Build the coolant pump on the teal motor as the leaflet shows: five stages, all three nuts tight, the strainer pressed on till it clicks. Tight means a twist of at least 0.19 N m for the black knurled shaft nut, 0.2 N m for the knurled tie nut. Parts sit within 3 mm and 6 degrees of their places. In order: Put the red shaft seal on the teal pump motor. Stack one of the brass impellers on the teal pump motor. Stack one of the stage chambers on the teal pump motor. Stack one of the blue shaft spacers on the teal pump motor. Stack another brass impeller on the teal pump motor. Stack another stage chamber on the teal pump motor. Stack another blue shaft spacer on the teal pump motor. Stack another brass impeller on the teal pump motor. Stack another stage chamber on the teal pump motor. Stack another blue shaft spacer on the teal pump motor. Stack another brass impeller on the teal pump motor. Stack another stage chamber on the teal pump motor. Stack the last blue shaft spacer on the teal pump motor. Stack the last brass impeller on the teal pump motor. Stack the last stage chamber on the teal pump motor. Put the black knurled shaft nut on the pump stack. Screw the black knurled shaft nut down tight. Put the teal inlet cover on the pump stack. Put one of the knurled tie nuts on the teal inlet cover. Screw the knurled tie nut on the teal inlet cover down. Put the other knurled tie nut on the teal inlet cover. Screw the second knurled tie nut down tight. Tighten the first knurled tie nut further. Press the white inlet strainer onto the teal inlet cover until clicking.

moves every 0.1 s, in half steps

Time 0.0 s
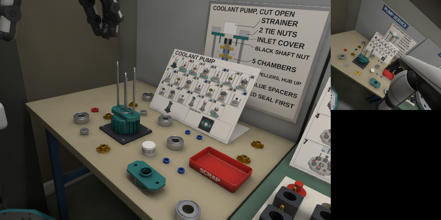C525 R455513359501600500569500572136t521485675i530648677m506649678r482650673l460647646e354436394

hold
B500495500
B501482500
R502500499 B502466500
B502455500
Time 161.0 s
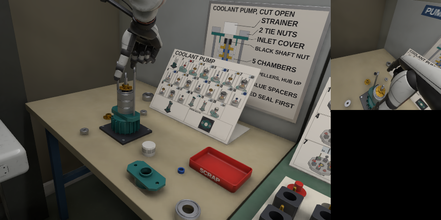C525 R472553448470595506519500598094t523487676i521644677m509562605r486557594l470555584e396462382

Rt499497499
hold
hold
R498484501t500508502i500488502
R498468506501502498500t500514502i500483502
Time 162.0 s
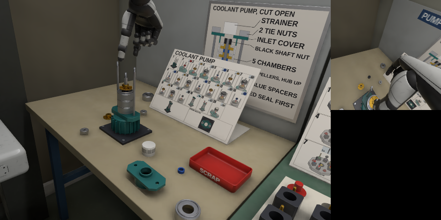C525 R474539460481598501530505595069t522501677i521620678m509562605r486557594l470555584e389461383

R507476583489518480500t499504501i500493500m500500499r500500499
R506498572489518478500t500504500i500498500m499500501r501500500
R504518561488520476500t500510500i500496500
R505538568486522476500t500508499i500498500m500500501r500500501
R507556576486522476500t500510500
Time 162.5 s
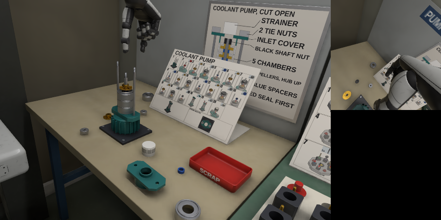C525 R477540479498599489549511586061t522506677i521614678m509562606r486557594l470555584e389461388

R508566581486520476500t500510500
R506568585486520474500t500501500i500498500
R506568585486520474500t500508500i501490499m500500497r500500497l500501498
R509568583486520474500t500501500i499500500m500499500r500500499l500500501
R509568583486520476500t500504500i500503500m500500501l500500501
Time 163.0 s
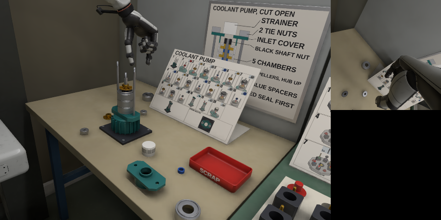C525 R480558501514595473568510573047t522517677i522608678m509562604r486557592l470556583e396468407

R509568583486520476500t500503499r500500501
R510568577486520476500t500503500i500502500r500500501
R510566573486518476500
R507560566487516478500
R507554560487516478500
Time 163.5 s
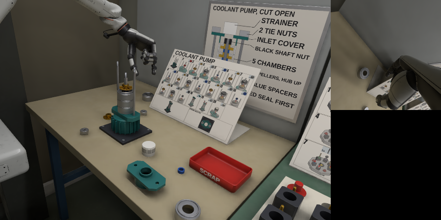C525 R483575521525587457582504557047t522519677i521613678m509562606r486557594l470556585e401488435

R508554550488514482500
R507558537493508488500
R505566520496504493500
R502574507
R502572499
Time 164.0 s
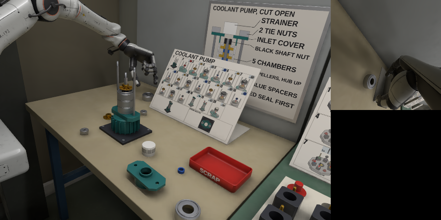C525 R485592530529581449587500550047t522519677i521613678m509562606r486557594l470556585e403508450

R501554496
R501532496
R499512498
hold
hold
